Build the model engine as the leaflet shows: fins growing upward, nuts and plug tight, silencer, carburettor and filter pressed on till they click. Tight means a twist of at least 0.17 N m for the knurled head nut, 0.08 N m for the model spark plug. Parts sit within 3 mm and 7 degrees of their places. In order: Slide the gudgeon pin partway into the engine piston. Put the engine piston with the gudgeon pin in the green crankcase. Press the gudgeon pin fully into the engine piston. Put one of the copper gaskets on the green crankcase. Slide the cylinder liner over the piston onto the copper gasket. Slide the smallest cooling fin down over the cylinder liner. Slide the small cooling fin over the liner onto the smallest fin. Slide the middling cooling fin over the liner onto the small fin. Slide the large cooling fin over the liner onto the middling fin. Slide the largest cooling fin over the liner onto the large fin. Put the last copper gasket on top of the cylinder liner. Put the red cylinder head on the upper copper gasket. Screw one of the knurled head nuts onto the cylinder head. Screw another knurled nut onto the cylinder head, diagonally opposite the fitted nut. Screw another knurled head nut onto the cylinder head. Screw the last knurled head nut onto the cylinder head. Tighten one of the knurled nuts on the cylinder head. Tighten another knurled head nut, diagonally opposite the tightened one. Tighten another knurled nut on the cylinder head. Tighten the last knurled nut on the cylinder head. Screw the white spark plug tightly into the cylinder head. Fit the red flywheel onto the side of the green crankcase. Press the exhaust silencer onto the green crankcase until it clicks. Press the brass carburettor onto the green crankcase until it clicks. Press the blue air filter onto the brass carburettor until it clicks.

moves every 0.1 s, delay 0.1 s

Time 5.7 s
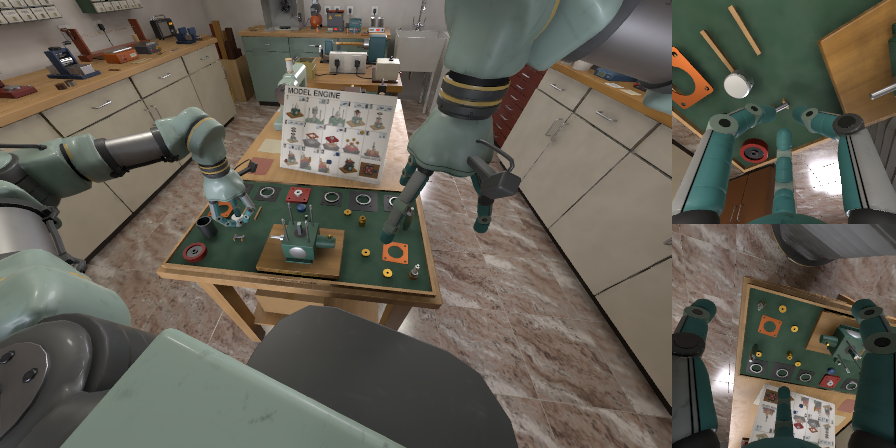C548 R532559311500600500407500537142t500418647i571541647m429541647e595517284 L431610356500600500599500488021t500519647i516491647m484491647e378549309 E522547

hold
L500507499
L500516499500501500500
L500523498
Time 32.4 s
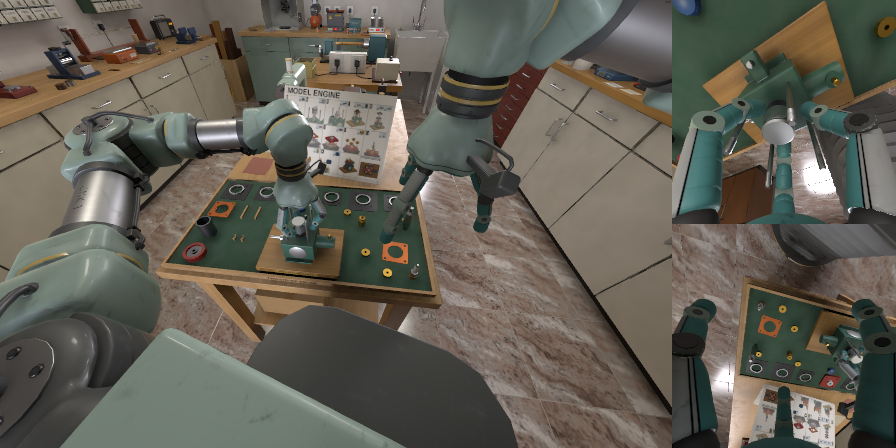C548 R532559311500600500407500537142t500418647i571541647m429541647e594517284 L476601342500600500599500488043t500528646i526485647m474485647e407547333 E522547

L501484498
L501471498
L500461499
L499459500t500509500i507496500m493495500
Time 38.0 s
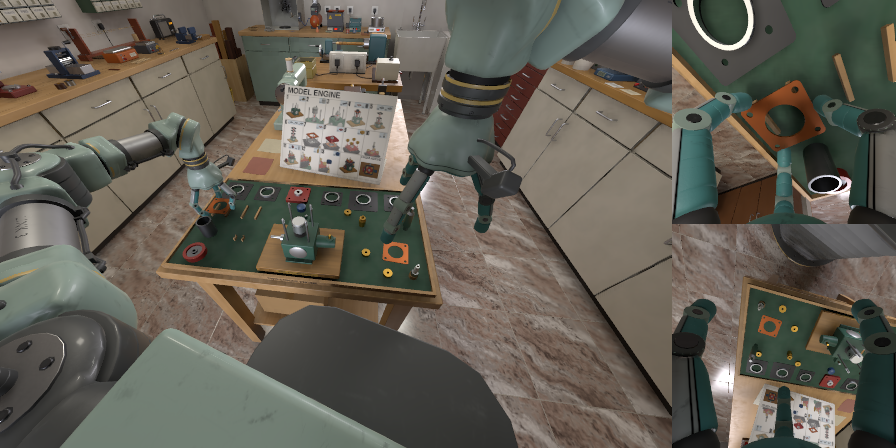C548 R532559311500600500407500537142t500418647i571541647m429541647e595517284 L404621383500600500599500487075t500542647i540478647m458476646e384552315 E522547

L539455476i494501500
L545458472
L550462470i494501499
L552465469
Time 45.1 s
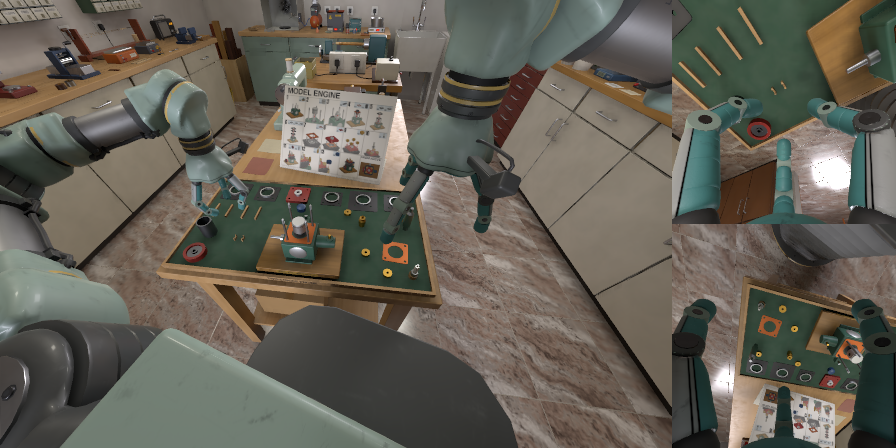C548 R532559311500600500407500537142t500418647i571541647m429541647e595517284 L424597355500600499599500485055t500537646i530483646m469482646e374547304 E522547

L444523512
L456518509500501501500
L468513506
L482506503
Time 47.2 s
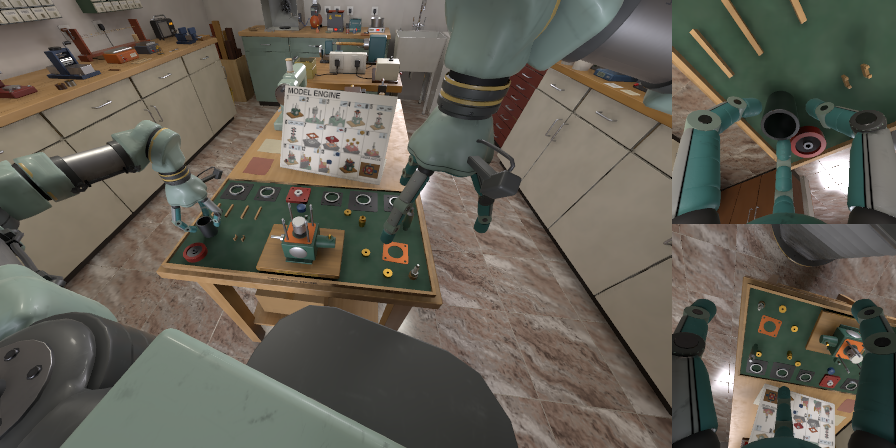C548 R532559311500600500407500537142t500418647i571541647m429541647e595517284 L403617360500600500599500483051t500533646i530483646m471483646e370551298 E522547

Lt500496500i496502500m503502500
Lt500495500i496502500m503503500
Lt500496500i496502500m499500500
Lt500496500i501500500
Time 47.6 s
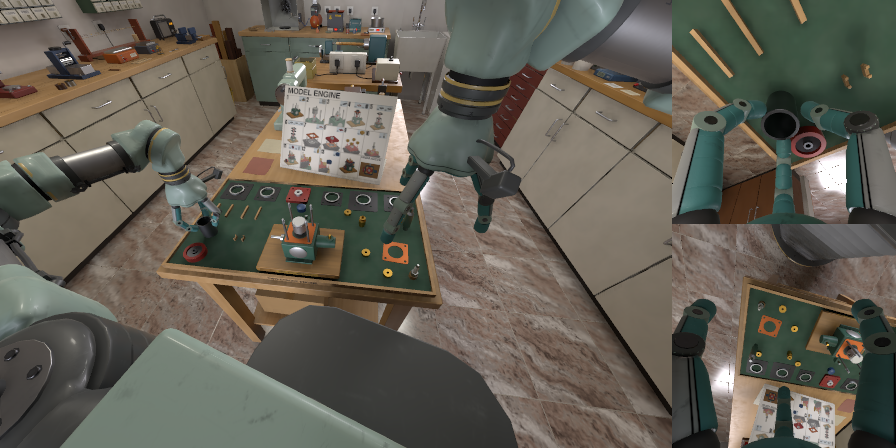C548 R532559311500600500407500537142t500418647i571541647m429541647e595517284 L403617360500600500599500483042t500528646i526485647m474485646e370551298 E522547

Lt500496500i501500500
Lt500496500
Lt500496500
Lt500499499i497501499m503501499
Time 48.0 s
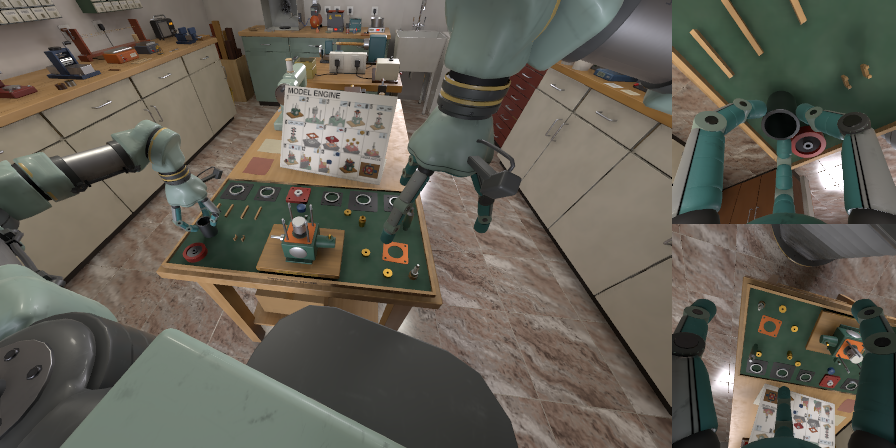C548 R532559311500600500407500537142t500418647i571541647m429541647e595517284 L403617360500600500599500483040t500522647i526485647m472484646e370551298 E522547

Lt500496498i492504497m507504498
Lt500493497i489506496m511506497
Li489506496m511506496
hold
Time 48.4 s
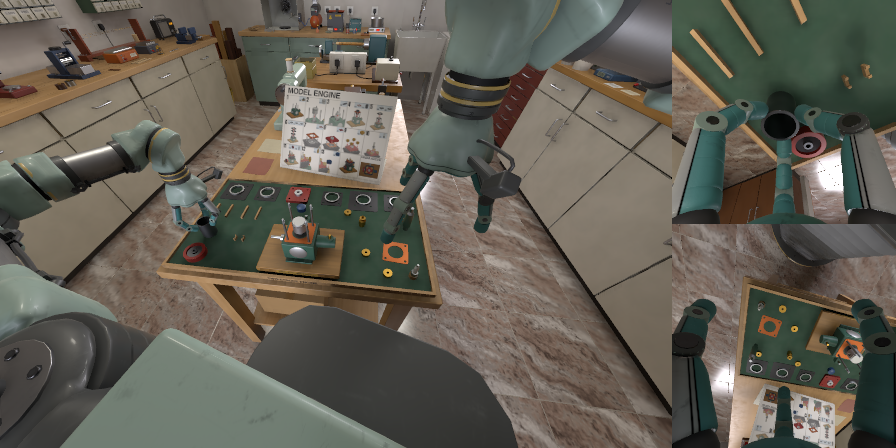C548 R532559311500600500407500537142t500418647i571541647m429541647e595517284 L403617360500600500599500483036t500521646i524487646m474485646e370551298 E522547

hold
L504493498
L508486497
L518479495
L528474492
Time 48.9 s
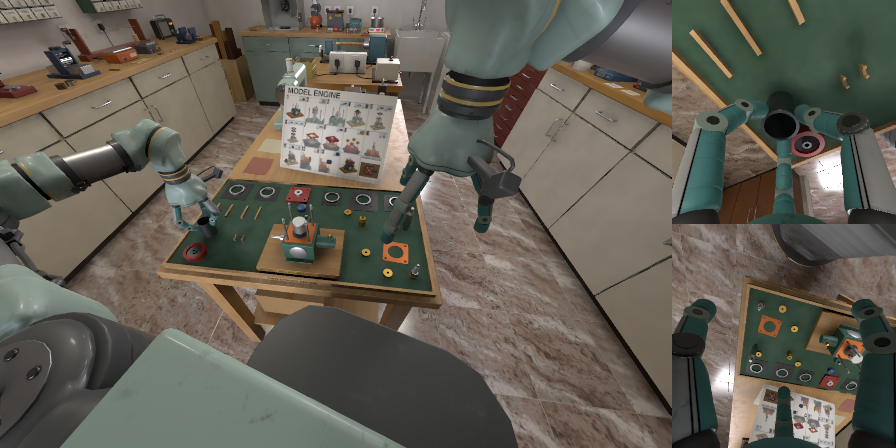C548 R532559311500600500407500537142t500418647i571541647m429541647e595517284 L404616360500600500599500483036t500521646i524487646m474485646e370551298 E522547

L540469489
L549463487500499500500
L554460486e516486523
L556459486500498500500e519483526
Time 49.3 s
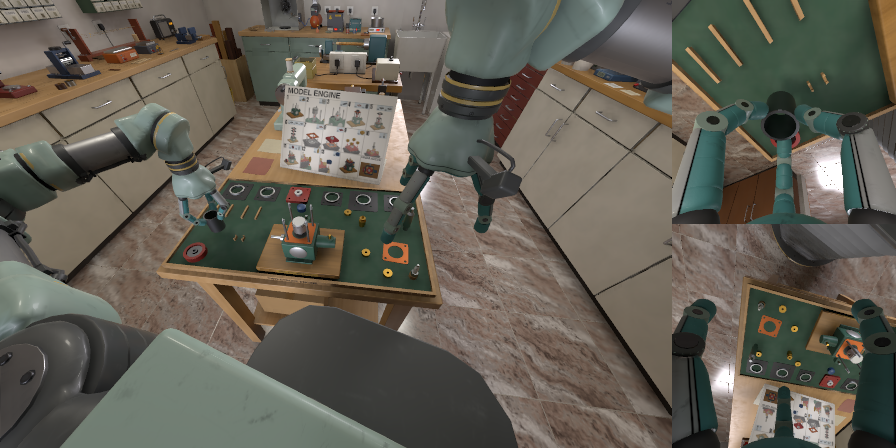C548 R532559311500600500407500537142t500418647i571541647m429541647e595517284 L418605357500600501599500484036t500521646i524487646m474485646e374548303 E522547

L556459485
L556460485
L556459485500499500500
L557459485i491506497m509506497
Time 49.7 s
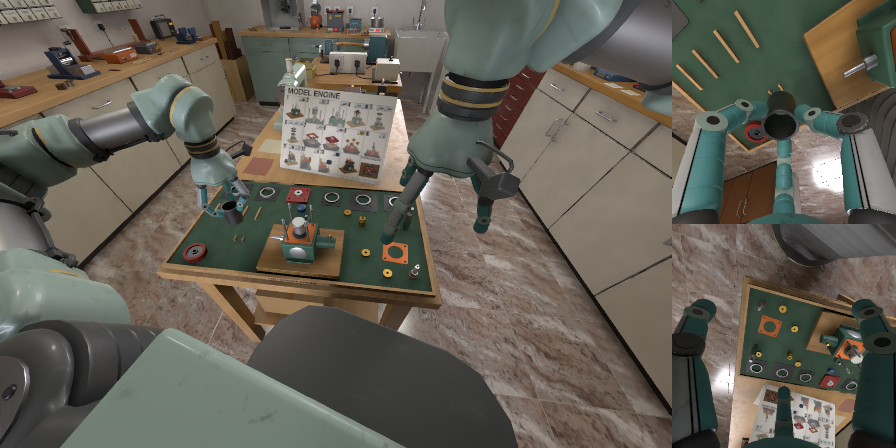C548 R532559311500600500407500537142t500418647i571541647m429541647e595518284 L436592352500600501599500485036t500521646i524487646m474485646e381542312 E522547

L557459485
L556460485500499500500
L553464485
L549470486499498499500
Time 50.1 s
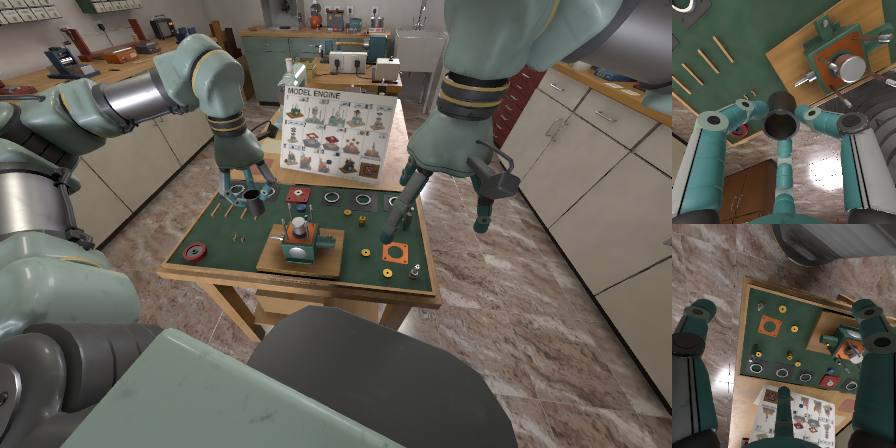C548 R532559311500600500407500537142t500418647i571541647m429541647e595518284 L453581348500600501599500486036t500521646i524487646m474486646e390536320 E522547

L545482487
L541493489
L533507491500500500500
L525517493
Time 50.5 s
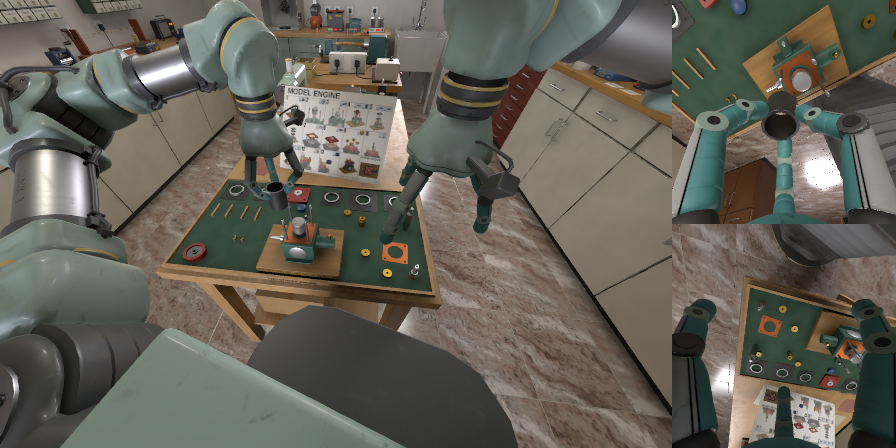C548 R532559311500600500407500537142t500418647i571541647m429541647e594517284 L470574344500600500599500488036t500522646i524487646m474486646e404532329 E522547

L517522494
L513521496
L508514497
hold
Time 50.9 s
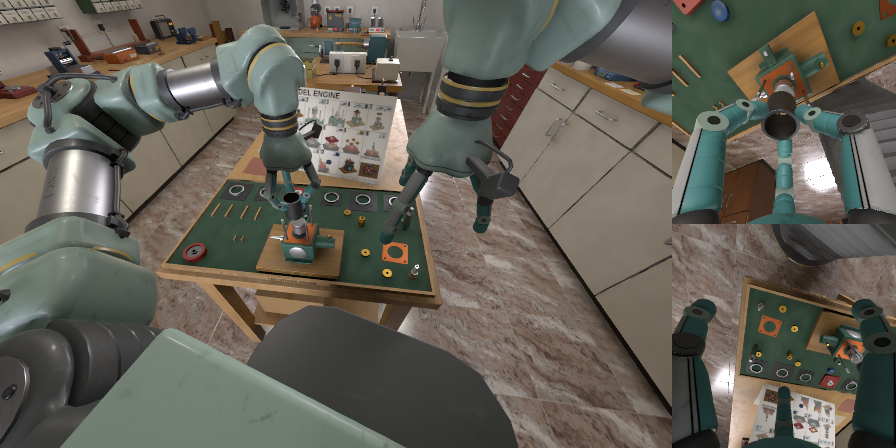C548 R532559311500600500407500537142t500418647i571541647m429541647e594517284 L476581342500600500599500488036t500522646i524487646m474486646e408535332 E522547

hold
hold
hold
L500501499501499500500
L500504499
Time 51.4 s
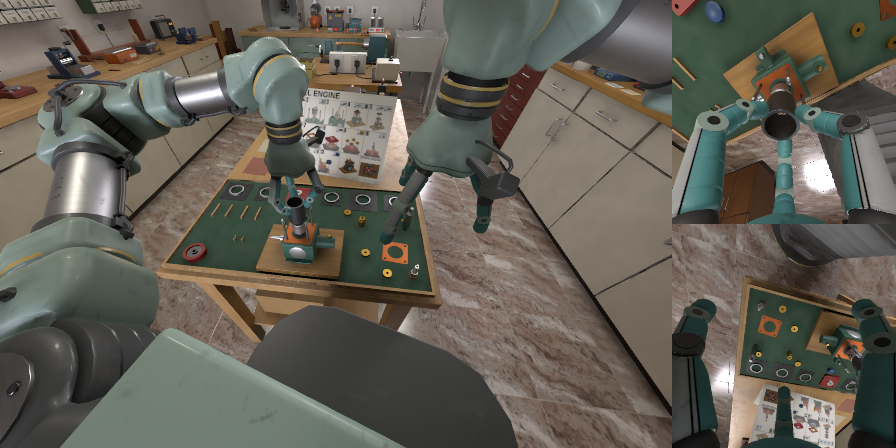C548 R532559311500600500407500537142t500418647i571541647m429541647e594517284 L476582342500600500599500488036t500522646i524487646m474486646e408536332 E522547

L500507499
L501508499
L501508498
L501507498
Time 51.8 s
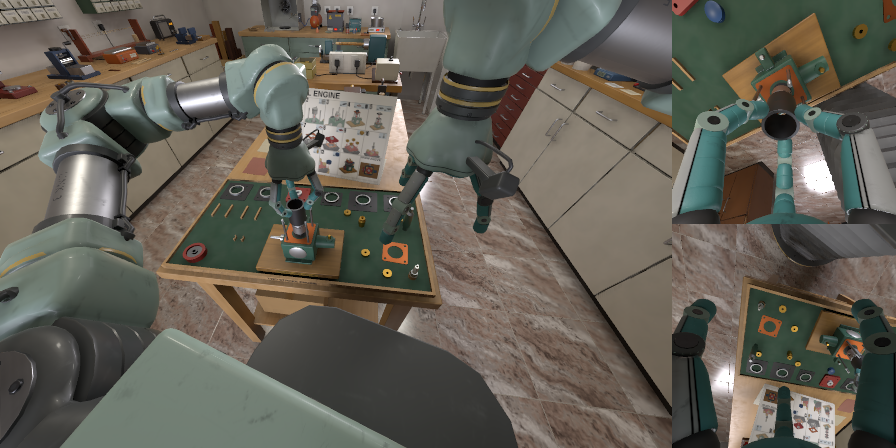C548 R532559311500600500407500537142t500418647i571541647m429541647e594517284 L476585342500600501599500488036t500522646i524487646m474486646e408537332 E522547

L500504498
Li491507496
L500499499
hold
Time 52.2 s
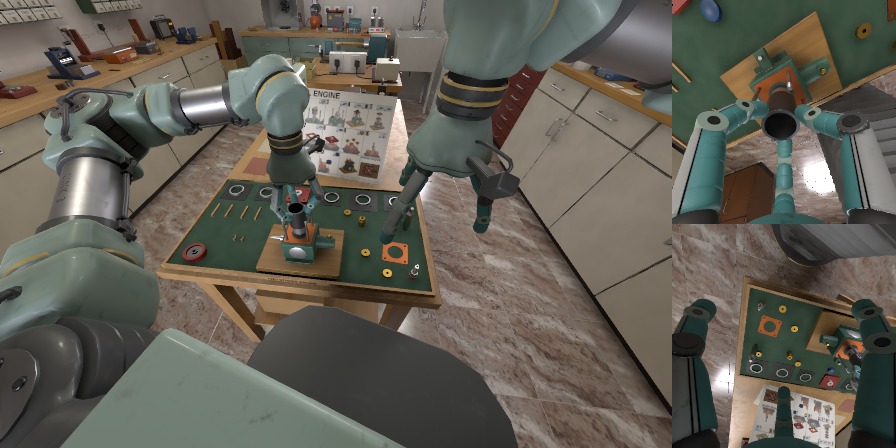C548 R532559311500600500407500537142t500418647i571541647m429541647e594517284 L476587342500600501599500488036t500522646i524488646m474486646e407539332 E522547

hold
L501506499
L501514498
L501520498
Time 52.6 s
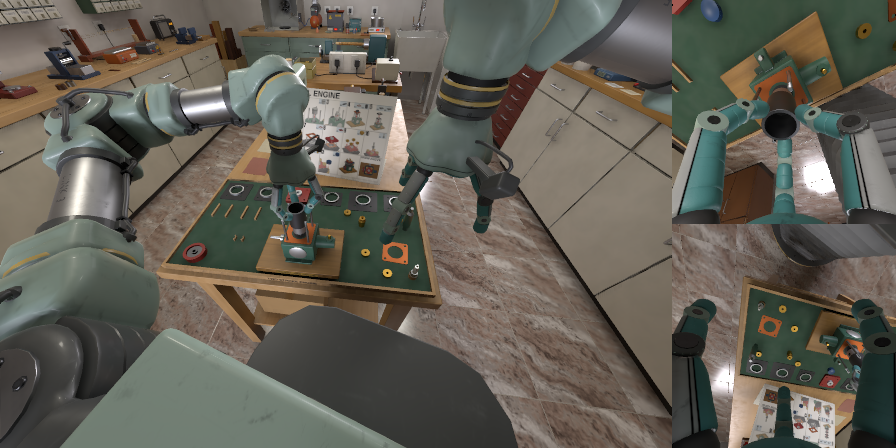C548 R532559311500600500407500537142t500418647i571541647m429541647e594517284 L476588343500600501599500488036t500522646i524488646m474486646e407540333 E522547

L501519498
L501516499
L500512499t500495498i493504498m507504498
L500507498t500498499i498501499m502501499
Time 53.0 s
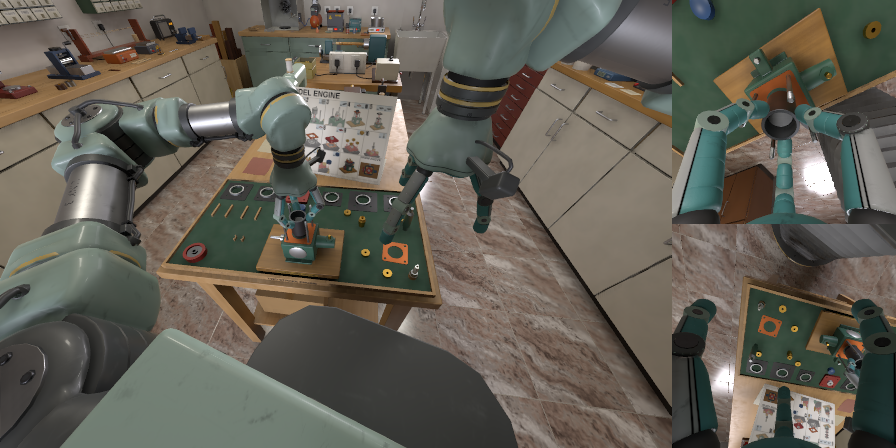C548 R532559311500600500407500537142t500418647i571541647m429541647e595517284 L476594342500600501599500488036t500522646i524488646m474486646e407543333 E522547

Lt500501500i501500500m499500500
L501499498t500502500i502499500m498499500
Lt500503500i503499500m497499500
Lt500504500i503498500m497498500
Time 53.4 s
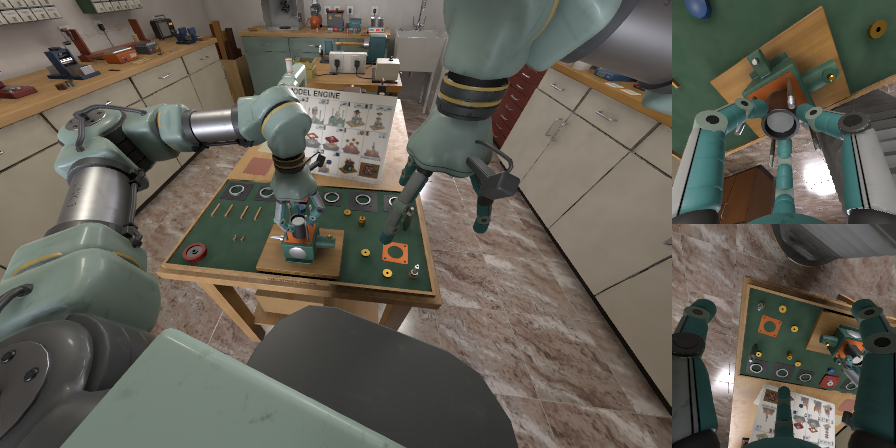C548 R532559311500600500407500537142t500418647i571541647m429541647e594517284 L476597342500600501599500488040t500523646i526487647m472485646e407544333 E522547

Lt500509500i504497500m496497500
Li502497500m499498500
Lm501500500
Lt500502500
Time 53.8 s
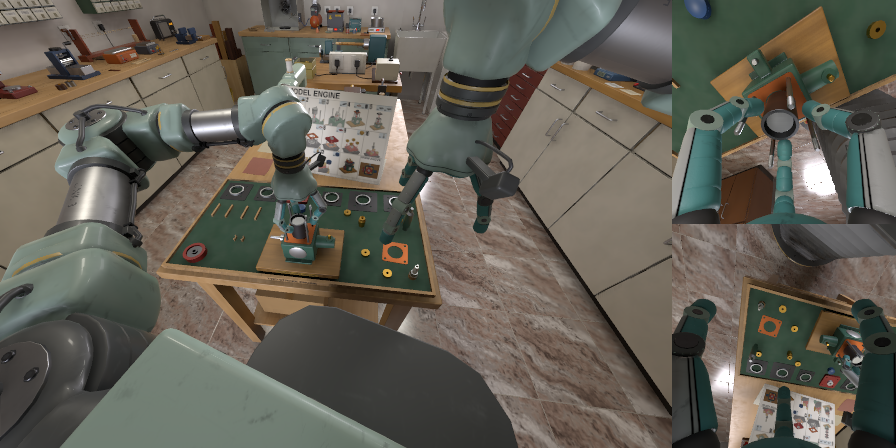C548 R532559311500600500407500537142t500418647i571541647m429541647e594517284 L476596342500600501599500488051t500532646i530484647m469483646e407544333 E522547

hold
Lm501500500
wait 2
L500493499
L500485499
L500476499
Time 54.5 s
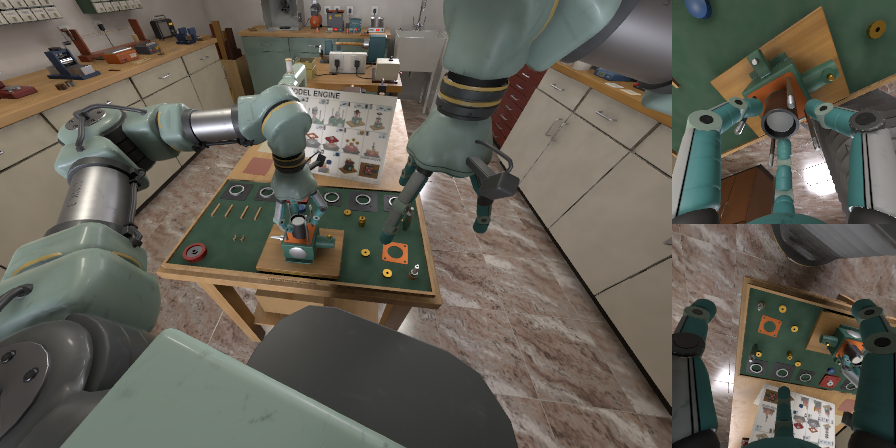C548 R532559311500600500407500537142t500418647i571541647m429541647e594517284 L476595342500600501599500488051t500534646i530483647m471483646e407543333 E522547

L501472498
L501474498
L501479498
L500486499
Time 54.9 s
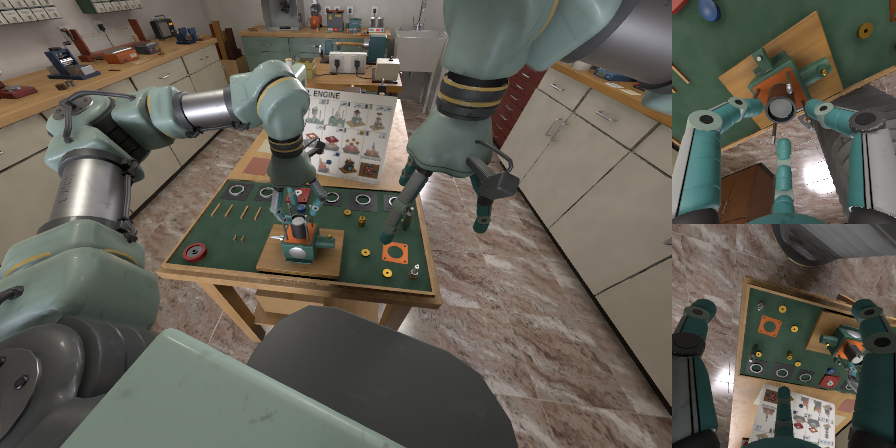C548 R532559311500600500407500537142t500418647i571541647m429541647e594517284 L476588342500600501599500488051t500534646i530483647m471483646e407539333 E522547

hold
hold
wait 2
Lt500503501i502498501m498499501
Lt500514504i512493504m488493504
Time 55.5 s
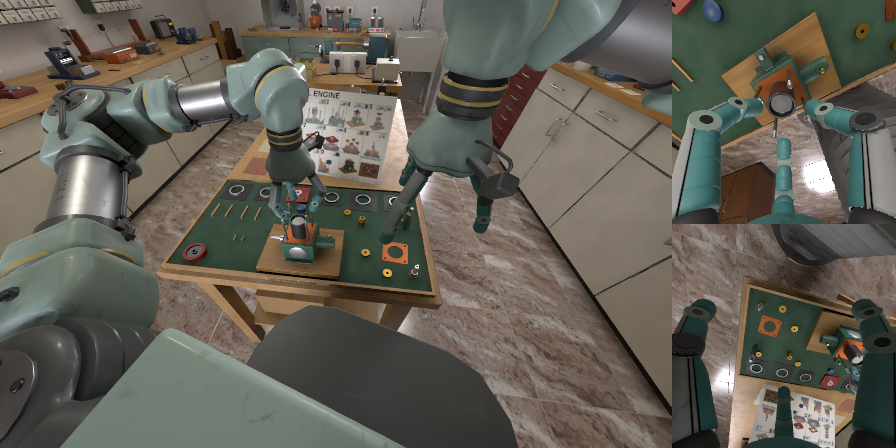C548 R532559311500600500407500537142t500418647i571541647m429541647e594517284 L476585342500600501599500488052t500534647i530483647m470483646e408538332 E522547

Lt500528504i525485503m473484504
Lt500539500i531482500m466480500
Lt500530497i529483496m471483496
Lt500518497i519489496
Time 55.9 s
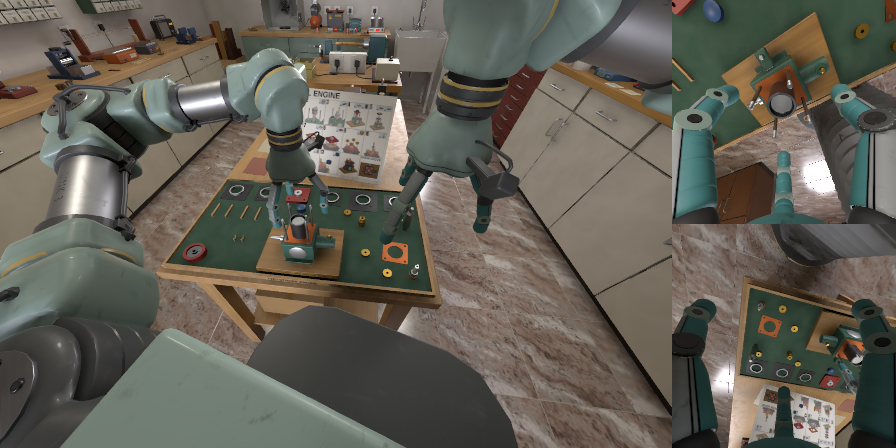C548 R532559311500600500407500537142t500418647i571541647m429541647e594517284 L476585342500600501599500488129t500574649i562464649m436463649e408538332 E522547

Lt500510497
hold
hold
Lt500499500
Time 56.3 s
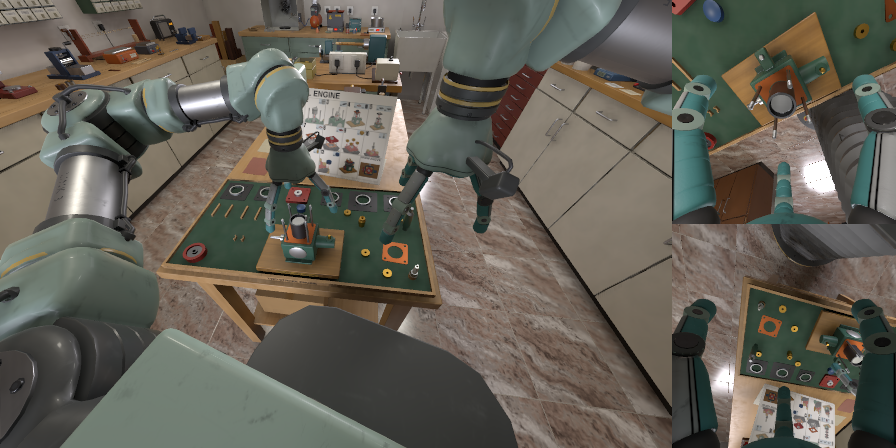C548 R532559311500600500407500537142t500418647i571541647m429541647e594517284 L476585342500600501599500488142t500583646i571459647m429459647e408538332 E522547

L502498501t500487500i493504500m507504500
L503497505t500486500i490506500m510506500
L505495511t500489500i490506500m510506500
L507493517t500493500i491505500m509505500
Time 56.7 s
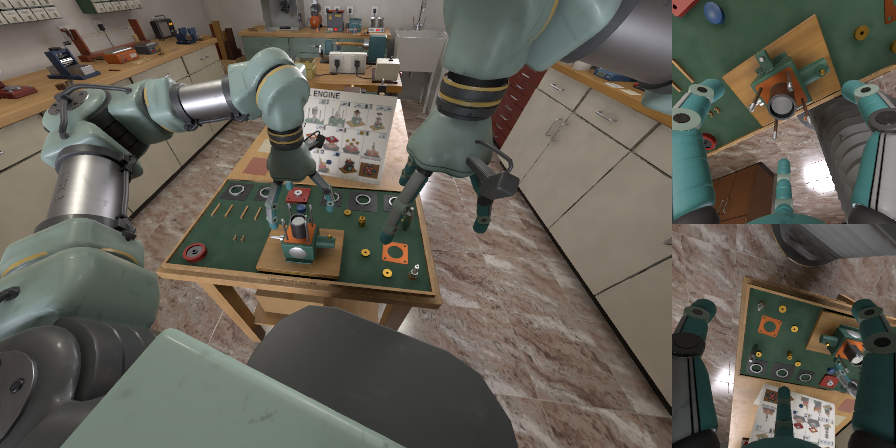C548 R532559311500600500407500537142t500418647i571541647m429541647e594517284 L477585344500600501599500488127t500570647i562464647m438464647e408537333 E522547

L509492524t500495500i491505500m509505500
L511493530t500495500i491505500m509505500
L512494535t500495500i491505500m509505500
L513496537t500493500i491505500m509506500
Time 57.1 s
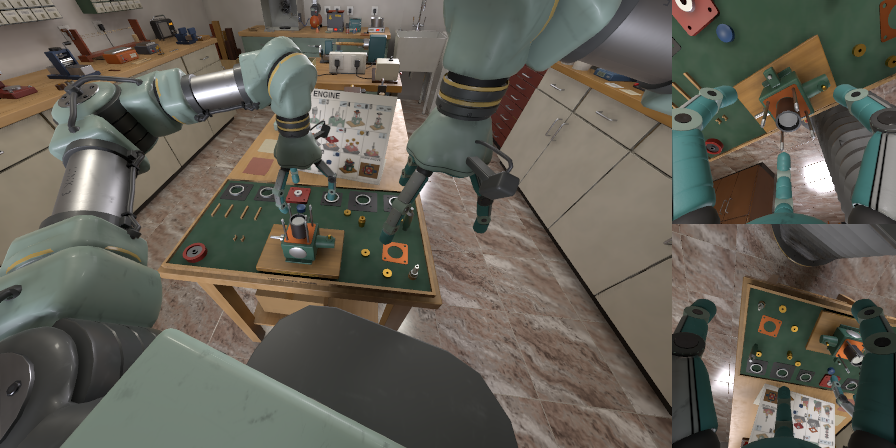C548 R532559311500600500407500537142t500418647i571541647m429541647e594517284 L479583352500600501599500488105t500563647i552470647m449470647e412536334 E522547

L512498536t500492500i490506500m510506500
L512500533t500492500i490506499m510506499
L510502528t500492500i490506495m510506494
L508505523t500492500i490506490m510506490
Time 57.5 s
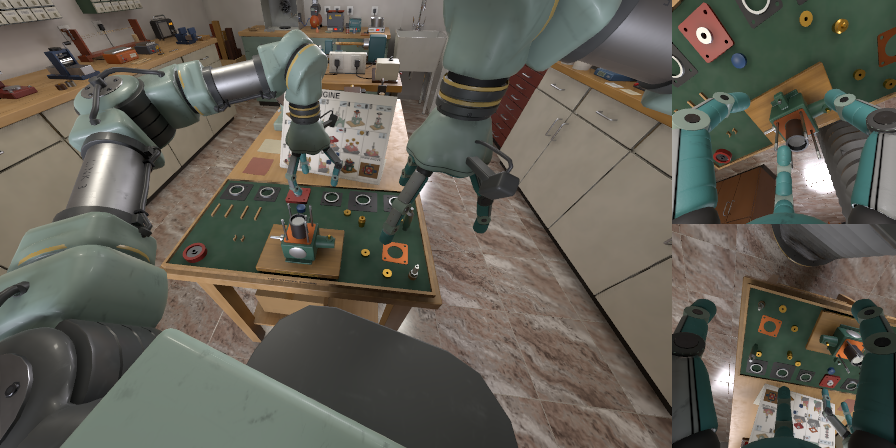C548 R532559311500600500407500537142t500418647i571541647m429541647e594517284 L484583366500600500599500488077t500552647i538478645m462479645e420534337 E522547

L507509519t500492500i495503494m505503494
L506514517t500489493i497502495m503501495
L507520518t500488490
L508525520t500496500i495503497m504502497
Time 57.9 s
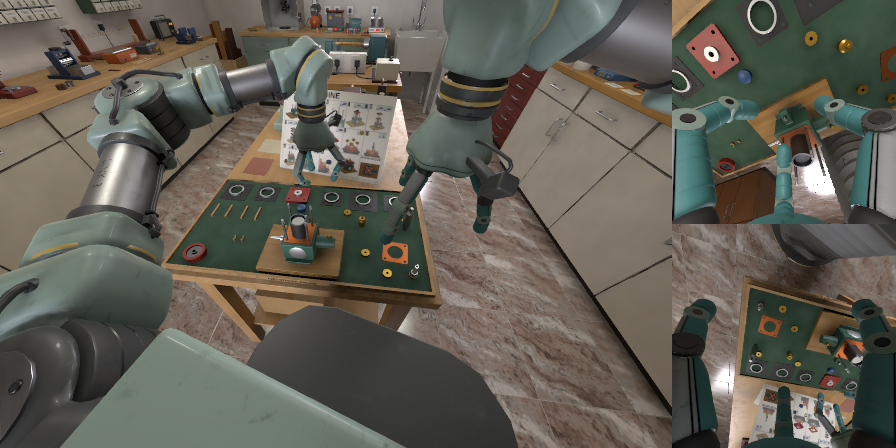C548 R532559311500600500407500537142t500418647i571541647m429541647e594517284 L486588372500600501599500488057t500539641i531482637m469482637e424536339 E522547

L509528523t500501502i500500499m500501500
L509529524t500498497i500499500
L509530525500500500500t500496497i498501500m502501500
L509530525t500499497i501500500m499499500
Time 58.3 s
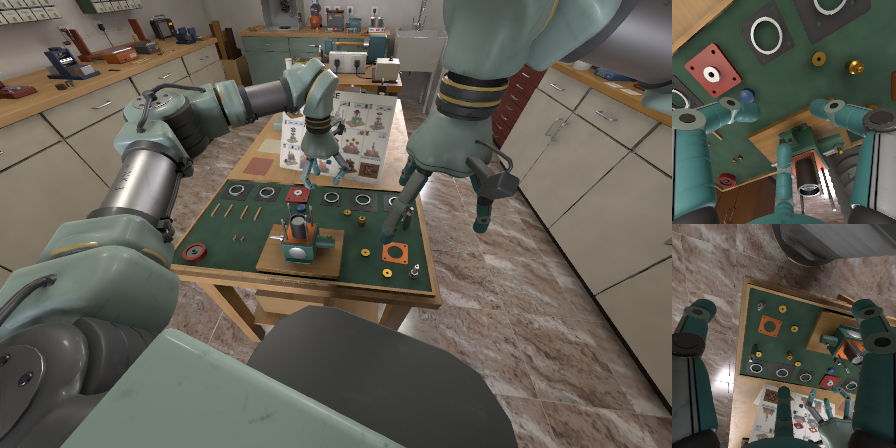C548 R532559311500600500407500537142t500418647i571541647m429541647e594517284 L488596380500600500599500488054t500537640i530482636m470483637e429540340 E522547

L509530525t500500497m499499500
L509530525t500500498
L509530525
L509529524
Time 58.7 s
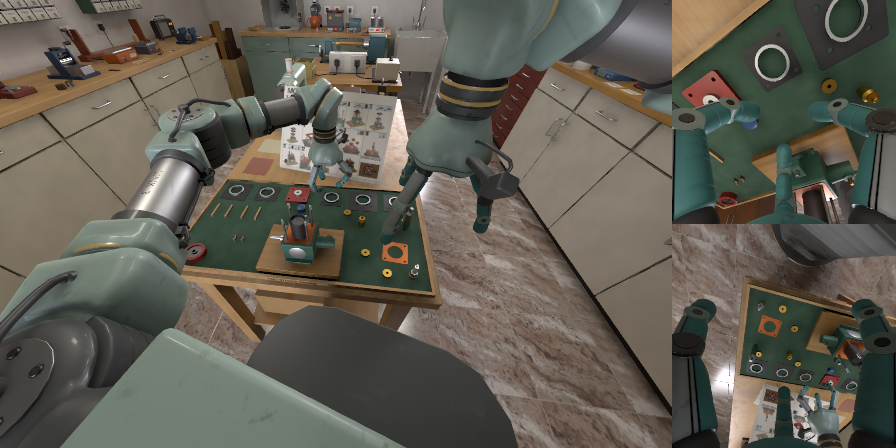C548 R532559311500600500407500537142t500418647i571541647m429541647e594517284 L492608390500600500599500488055t500536637i531483636m469482637e439547343 E522547

L508525521
L507522518
L505516514
L504512509
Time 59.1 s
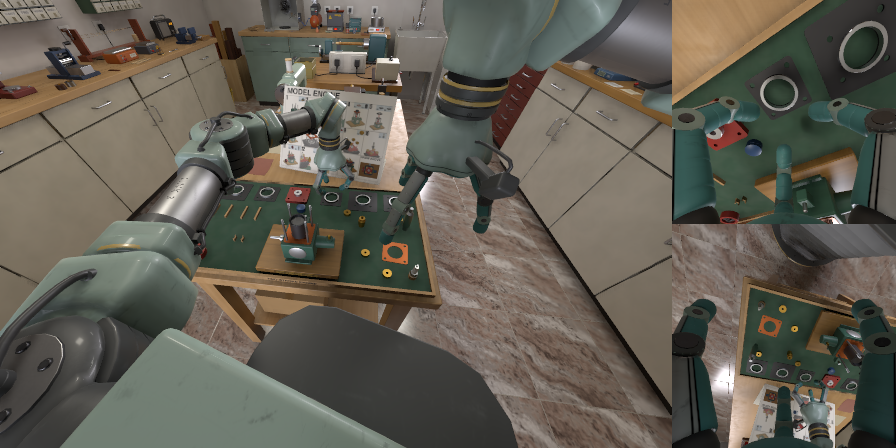C548 R532559311500600500407500537142t500418647i571541647m429541647e594517284 L494617397500600500599500488055t500536637i531483636m469482637e448552343 E522547

L503507505
L502503502
hold
hold
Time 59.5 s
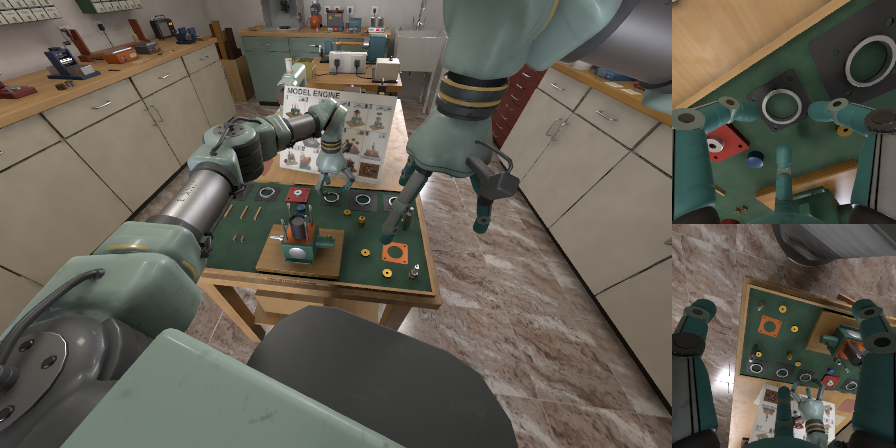C548 R532559311500600500407500537142t500418647i571541647m429541647e594517284 L495619399500600500599500488055t500536637i531483636m469482637e451554343 E522547

hold
L500505498500501500500
L500513499
L500518499
L500518499
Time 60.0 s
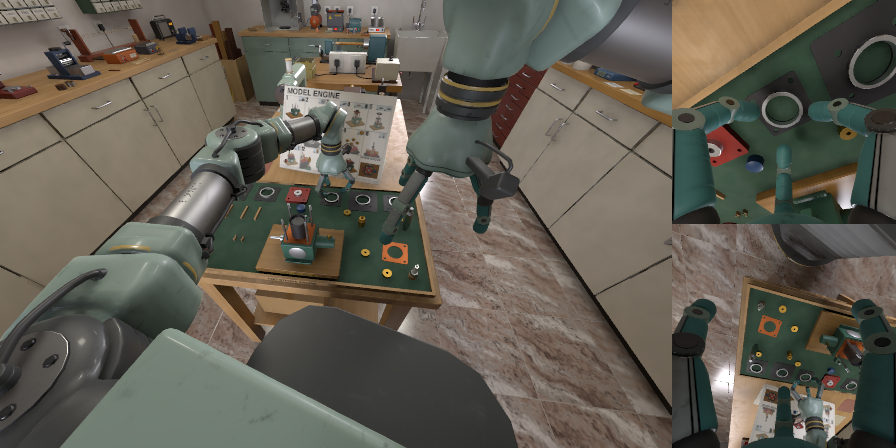C548 R532559311500600500407500537142t500418647i571541647m429541647e594517284 L495623399500600500599500488055t500536637i531483636m469482637e451556343 E522547

L500516498
L500515498
L500509498
hold
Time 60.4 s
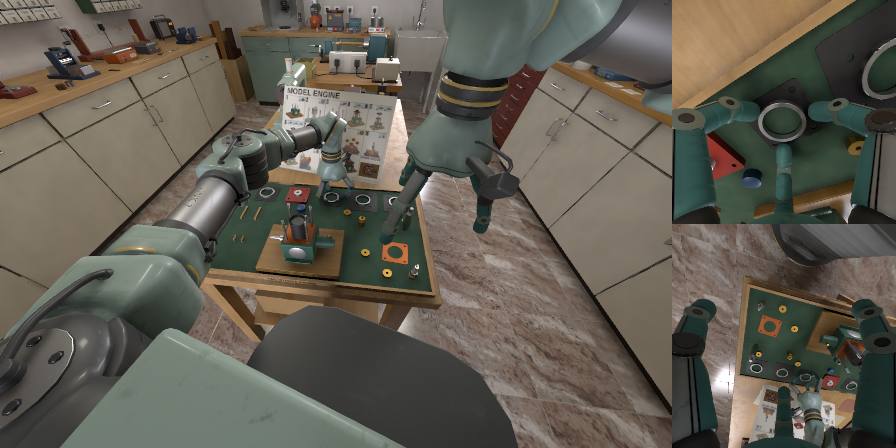C548 R532559311500600500407500537142t500418647i571541647m429541647e594517284 L495628399500600500599500487055t500536637i531483636m469482637e452559343 E522547

hold
Lt500498497i496502496m504502496
Lt500495495i495502496
Lt500496497i496502497m504502497
Lt500502502i496502499m504502499
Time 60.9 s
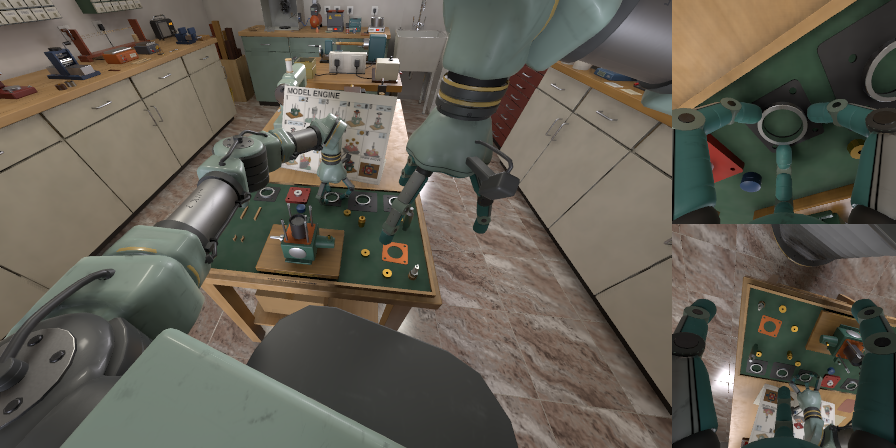C548 R532559311500600500407500537142t500418647i571541647m429541647e594517284 L495629399500600500599500487049t500533634i528484633m472484634e452560343 E522547

Li499500500
Lt500499501i497502498m503502498
L500499498t500496499i496503498m504502498
hold
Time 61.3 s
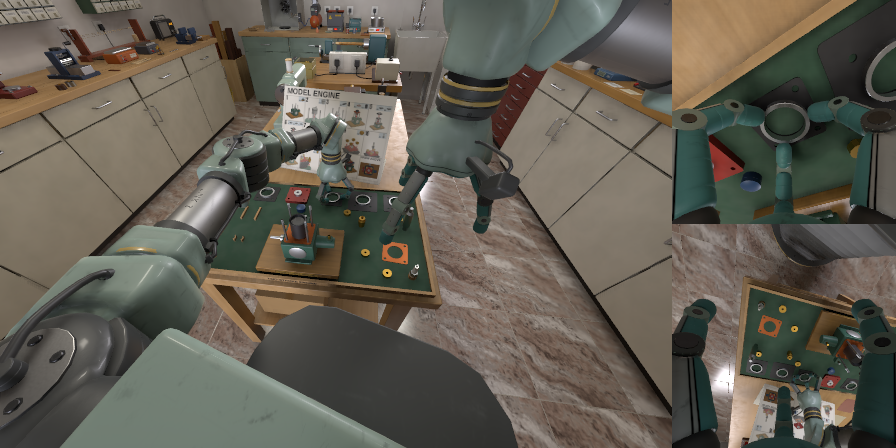C548 R532559311500600500407500537142t500418647i571541647m429541647e594517284 L495629399500600500599500488045t500533635i526485632m475486632e452559343 E522547

Lt500495497i494504498m506503498
Lt500494496i493504497m507504497
Li492504497m508504497
Li491505496m509505496
Lt500494498i490506495
L500497497i489506495m510506495
L499493496
L497485491
L494477483
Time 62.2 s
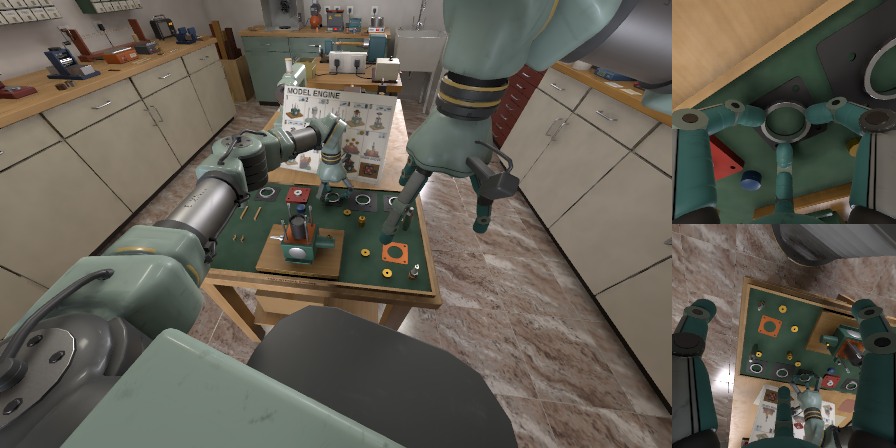C548 R532559311500600500407500537142t500418647i571541647m429541647e594517284 L495628399500600500599500487044t500533634i525486633m475486632e452559343 E522547

L491468473
L488459463m511504495
L485453457
L484449454e459476494
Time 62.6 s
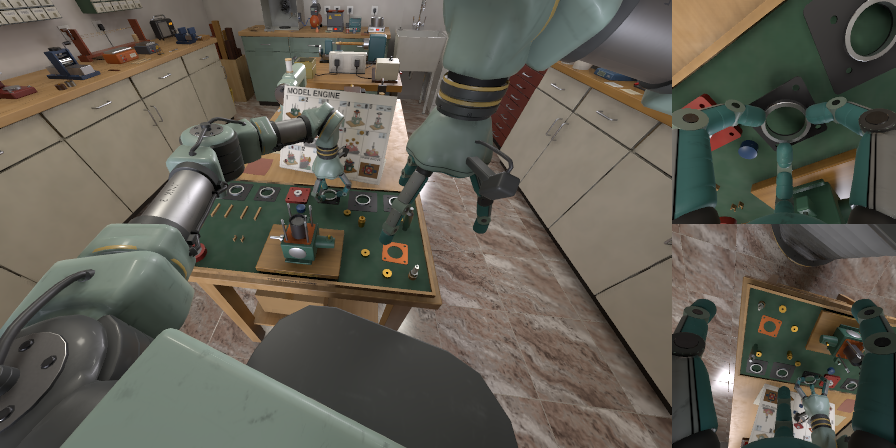C548 R532559311500600500407500537142t500418647i571541647m429541647e594517284 L491616388500600501599500487044t500533634i525486633m475486632e436551342 E522547

L484449453499500500500
L484448452
L484448452
L484449453i488505494
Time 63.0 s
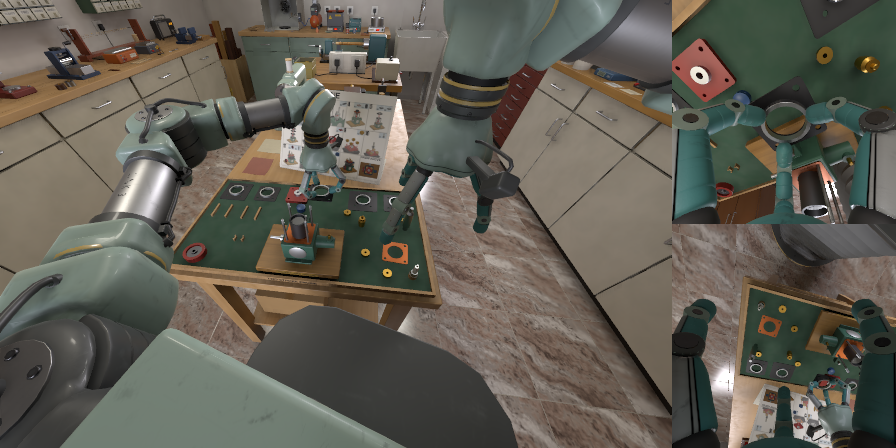C548 R532559311500600500407500537142t500418647i571541647m429541647e594517284 L485599373500600501599500487044t500533634i525486633m475486632e423543339 E522547

L484454452
L484463451
L483475449
L483487448
